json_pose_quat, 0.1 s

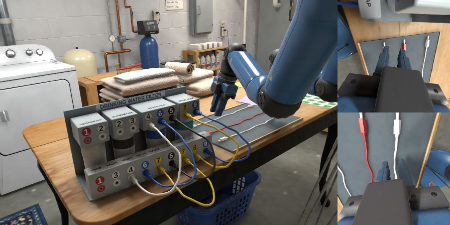R 373 -497 81, 4 -10 -99, -100 6 -5, 22. L 486 -135 146, 29 6 -95, 83 -51 22, 22. Base. Camera 45 728 485, 58 -75 -33, -80 -60 -5
{"right": {"position": [0.373, -0.497, 0.081], "rotation": [0.018, 0.683, -0.729, 0.049], "gripper": 0.022}, "left": {"position": [0.486, -0.135, 0.146], "rotation": [0.045, 0.858, 0.491, 0.144], "gripper": 0.022}, "base": [0.000, 0.000, 0.000]}

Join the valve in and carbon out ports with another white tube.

{"right": {"position": [0.362, -0.535, 0.065], "rotation": [0.032, 0.641, -0.766, 0.040]}, "left": {"position": [0.477, -0.155, 0.093], "rotation": [-0.001, 0.837, 0.541, 0.078]}, "base": [0.000, 0.000, -0.001]}
